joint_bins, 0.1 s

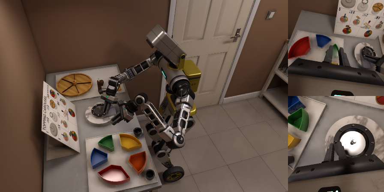R joints 53 11 -50 93 -137 84 20, 521 38 73, 39 41 -83, 62 -78 -9, 13. L joints 53 57 -25 122 -124 94 37, 496 282 237, 72 -5 -69, -7 -100 0, 20. Torso joints 418. Base. Camera 579 1116 1188, -21 -71 -68, -97 26 3

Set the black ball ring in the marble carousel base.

127 128 127 127 127 126 128 1 128 128 128 128 128 128 128 46 128 128 128 128
